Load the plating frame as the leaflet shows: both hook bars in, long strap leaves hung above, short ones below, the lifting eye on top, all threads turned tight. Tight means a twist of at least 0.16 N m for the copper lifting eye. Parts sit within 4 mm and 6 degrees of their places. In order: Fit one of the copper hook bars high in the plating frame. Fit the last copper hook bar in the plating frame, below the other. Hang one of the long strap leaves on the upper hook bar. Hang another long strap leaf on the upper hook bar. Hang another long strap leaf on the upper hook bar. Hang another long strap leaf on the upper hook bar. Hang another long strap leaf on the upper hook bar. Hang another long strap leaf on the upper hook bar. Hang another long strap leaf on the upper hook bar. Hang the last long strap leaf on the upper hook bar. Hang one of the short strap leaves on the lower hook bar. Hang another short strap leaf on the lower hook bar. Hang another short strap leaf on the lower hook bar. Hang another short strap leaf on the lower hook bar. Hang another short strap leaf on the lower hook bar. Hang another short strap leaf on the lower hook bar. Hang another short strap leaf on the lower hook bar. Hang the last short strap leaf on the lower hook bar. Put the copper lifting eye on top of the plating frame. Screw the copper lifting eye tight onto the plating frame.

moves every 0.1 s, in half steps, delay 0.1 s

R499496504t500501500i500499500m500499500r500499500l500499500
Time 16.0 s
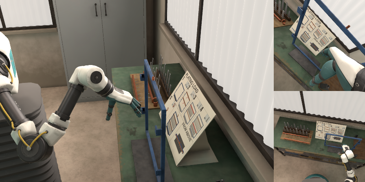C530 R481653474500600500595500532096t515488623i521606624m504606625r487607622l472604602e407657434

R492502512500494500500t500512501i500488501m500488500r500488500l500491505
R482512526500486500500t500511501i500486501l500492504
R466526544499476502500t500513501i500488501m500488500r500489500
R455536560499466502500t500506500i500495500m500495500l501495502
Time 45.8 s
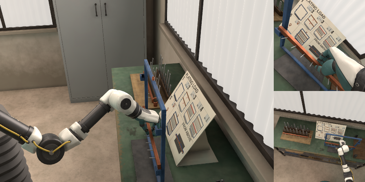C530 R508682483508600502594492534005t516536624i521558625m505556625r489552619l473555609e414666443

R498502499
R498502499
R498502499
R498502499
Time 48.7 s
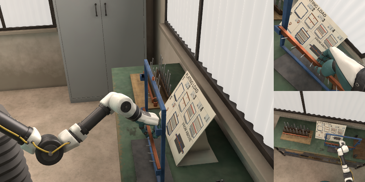C530 R508685483508600502594492533015t516532624i521563625m505560625r488557619l473560609e413667443

Rt499490500i500508500m500510500r500513502
Rt499498500l500504499
Ri500498500r499502501
R496496499501500498500l500502500
R496498499501502490500
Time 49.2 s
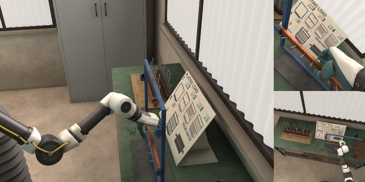C530 R508685483508600502594492533038t515520624i521574625m505573625r488573621l472575609e413667442

R496498499503506482500
R494500500506512473500
R491500502510516467500
R489502501511518464500
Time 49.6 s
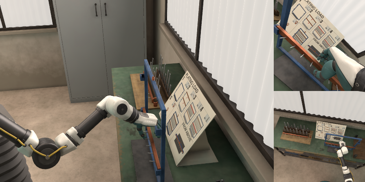C530 R508686483518598504594481529038t515520624i521573625m505573625r487574622l472576609e409670440

R490500499510518461500
R490502499510516461500
R490502499508512461500
R492502500508508459500
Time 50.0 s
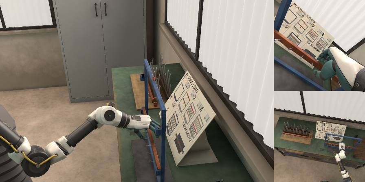C530 R508686483543590507589457516038t515520624i521573625m505573625r487574622l472576609e399677438

R492502498506506458500
R492502498506504460500
R492502500505502462500
R492502500505500464500
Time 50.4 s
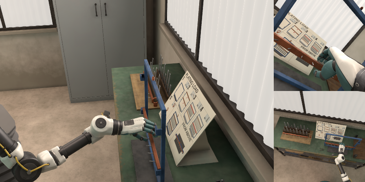C530 R507686482566575508575434509038t515520624i521573625m505573625r487574622l472576609e391681435

R494504500504500466500
R494504498504500466500
R494504498505500464500
R494502498506500460500
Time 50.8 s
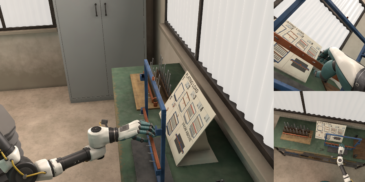C530 R507687482581558509557418507038t515520624i521573625m505573625r487574622l472576609e390681429

R494502500506500458500
R496502501506500460500
R496502501504500466500
R497500503504500474500
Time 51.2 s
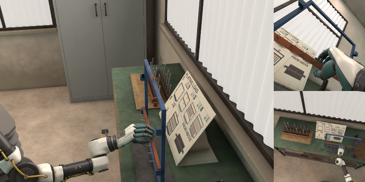C530 R507687482593537509536407504038t515520624i521573625m505573625r487574622l472576609e392680428

hold
R498496501502500494500
hold
hold
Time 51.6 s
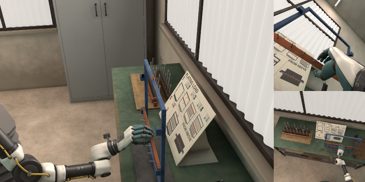C530 R507687482597522510522402502038t515520624i521573625m505573625r487574622l472576609e394679430

hold
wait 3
R500498500
hold
hold
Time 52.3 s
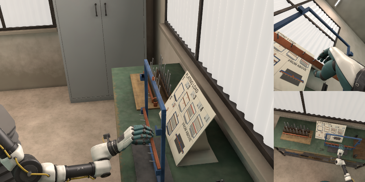C530 R507687482597522510522402502038t515520624i521573625m505573625r487574622l472576609e394679430

hold
Rt500504500i500496500m499496500r500494500l500495500
hold
Rt500504500i500495500m500496500r500494500l500495500
Rt500504500i500495500m500495500r500494500l500495500
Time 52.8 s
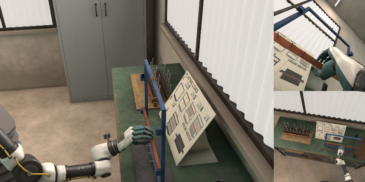C530 R507688482597522510522402502032t515523624i521570625m504570625r487569622l472572609e395679430

Rr500494500l500495500
Rt500503500i500495500m500495500r500494500l500495500
R498496501t500504500i500495500m500495500r500499499l500495500
Ri500497500m500495500l500495500
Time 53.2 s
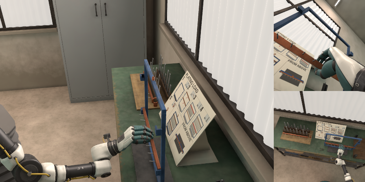C530 R507687482597522510522402502022t515527624i521565626m504565625r487563622l472566609e395679430

Rt500504500i500501500m500501500l500494500
Rt501514496i500492497m500496498r501498500l500497500
Rt503528489i499483494m501491496r501497499
Rt505538481i499476490m501486494r501494498
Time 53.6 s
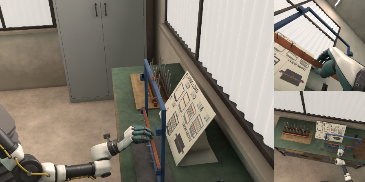C530 R507687482597522510522402502018t515530624i521564625m504564625r487564622l472560609e395679430

Rt504536482i499477491
Rt504536482i499476490l500499500
hold
hold
hold
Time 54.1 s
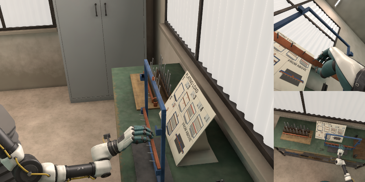C530 R507687482597522509522402502016t516532624i523563625m504564625r488563621l472559609e395679430

R497482503496500501500
R497466503492500500500
R498438501492500498500
R496412501495500496500t504539481i497480492m500490496
R485392500499500496500
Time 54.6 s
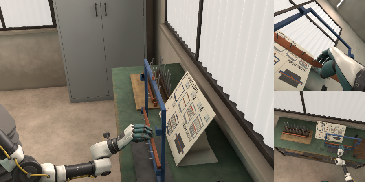C530 R507684482597523509523403506016t516528624i523560625m505560624r488560620l472559609e394679428

R476388497502500492500
R461386497507500490500t506541480m500491497r500498500
R453390496508498486500
R455388497508498488500
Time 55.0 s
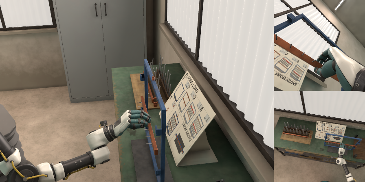C530 R504664482598519509519402505016t516528624i521560625m504560625r488560620l472559609e393679423

R468390497505500489500
R484394499t505541480m501491496r500497499
R496402501
R503418503
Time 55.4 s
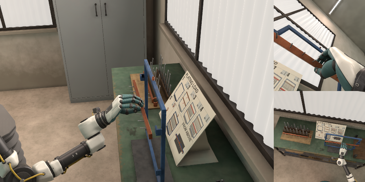C530 R498644481599513510513401502016t516529624i521560625m504561625r488561621l472559609e393678419

R508440502
R506462502
R502476501
hold
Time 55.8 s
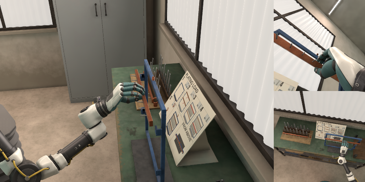C530 R500633481599513510513401502016t516529624i521560625m505561625r488560621l472559609e397676421

hold
hold
hold
hold
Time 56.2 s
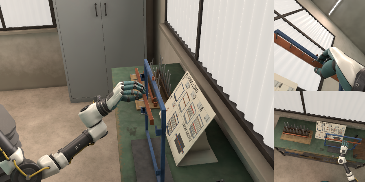C530 R500632481599513510513401502016t516529624i521560625m505561625r488560621l472559609e398676421

hold
hold
hold
hold
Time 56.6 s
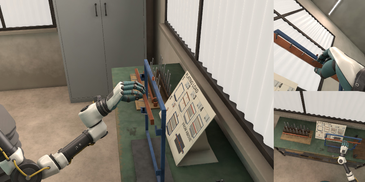C530 R500632481599513510513401502016t516529624i521560625m505561625r488560621l472559609e398676421

R494492500
hold
hold
hold
R502492501502500501500
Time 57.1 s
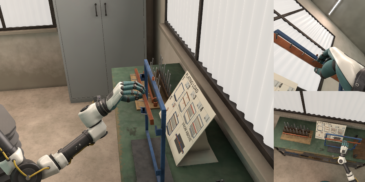C530 R500632481599513510513401502016t516529624i521560625m505561625r488560621l472559609e397676421

R511490503501500502500
R520490504503500505500
R522490504501500504500
R520490504501500504500
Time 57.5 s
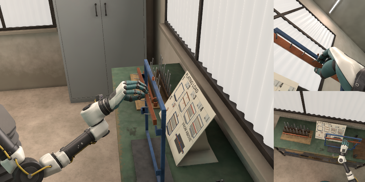C530 R502632481598515510515401501016t516529624i521560625m505561625r488560621l472559609e399675423

R514490502
R504490501501500502500
hold
hold
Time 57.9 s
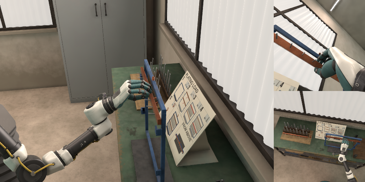C530 R506632482598517510517402501016t516529624i521560625m505561625r488560621l472559609e401675425

hold
R496492501
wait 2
R496492501
R498492501
R498494501
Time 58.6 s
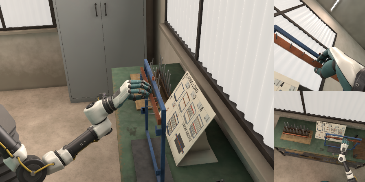C530 R506632482598518510518402501016t516529624i521560625m505561625r488560621l472559609e401675425

R498496501
R496498501
R496500499
R496502499t506541479i499482492
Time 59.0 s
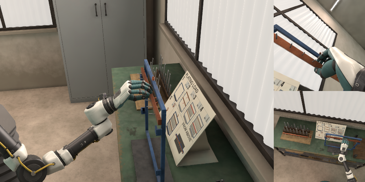C530 R507633482598518510518402501016t516529624i521560625m505561625r488560621l472559609e401675425

R496504501
R496504501
R496506501
R496504499
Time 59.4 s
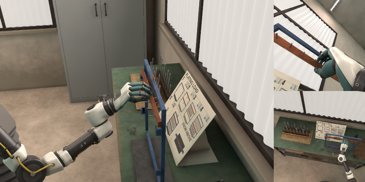C530 R507635482598518510518402501016t516529624i522560625m505561625r488560621l472559609e400675425

R496504499
R496504501
R496504501
R496504501
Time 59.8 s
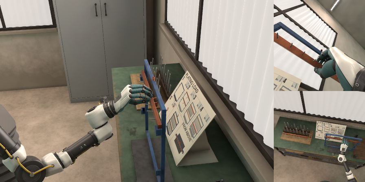C530 R507637482598518510518402501016t516529624i522560625m505561625r488560621l472559609e400675424

R496504501
R496504501t504540480m500491495
R498504501
R498504499
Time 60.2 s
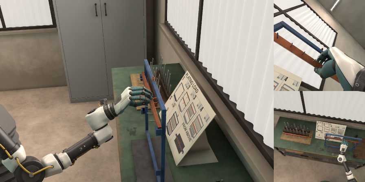C530 R507640482598517510518402501016t516529624i522560625m505561625r488560621l472559609e399675424

R496504499
R496504499
hold
R496492501500500500500
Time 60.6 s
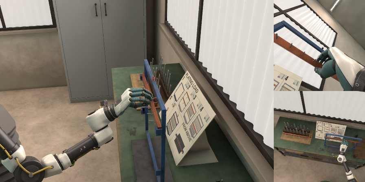C530 R507641482598517510517401501016t516530624i522561625m504562625r488562621l472559609e399675424

hold
hold
hold
hold
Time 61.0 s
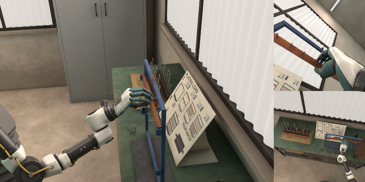C530 R507641482598517510517401501016t516530623i522562625m504562625r488562621l472559609e399675424

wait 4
R496496501t503525491i498487496m500493498r500497499
Rt500504499i500498500m500499500r500499500
R496496501500500500500t500498500i500502500m500502500r500502500l500502500
Rt500497500i501504500m500504500r500504500l500504500
Rt500494500i500508500m500508500r500509500l501509500
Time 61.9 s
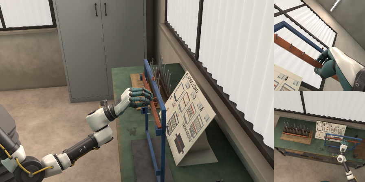C530 R507641482598517510517401501020t516528624i522562626m504563625r487562621l472560609e399675424

Rt500481500i500519500m500519500r500517500l500522500
Rt500471500i499528500m500527500r500524501l498528499
Rt500470500i499533499m500533500r500534501l497532494
Rt500479499m500524500r500526500l501520493
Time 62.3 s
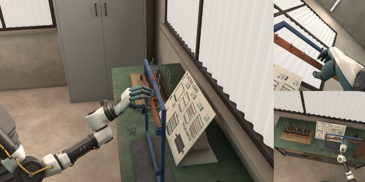C530 R507641482598517510517401501057t515510625i522582626m504582626r487580622l471582610e399675424

Rt500489498l502512494
Ri500503499m500506499r500505499l502505497
hold
Rm500506499
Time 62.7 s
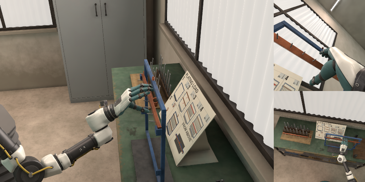C530 R507641482598517510517401501096t515489623i521605625m504602626r487605622l473601604e399676424

Rm500507499r500502499
hold
Rm500508498
Rr500502499
Rm499509498
hold
Rm499510497
Rr500503500
Rm500511497
Rm500511498
Rm500511498
Rm500512498
Rr500502499
Rm500512497
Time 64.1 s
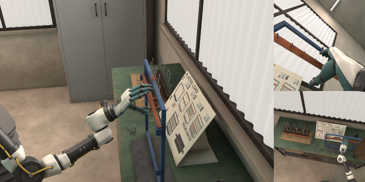C530 R507641482598517510517401500096t515488623i521605625m504605626r488607622l472603603e399676424

hold
Rm500513497r500502499
hold
hold
R498490499m500514496
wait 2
Rr500501499
Rm499515496
hold
Rr500501500
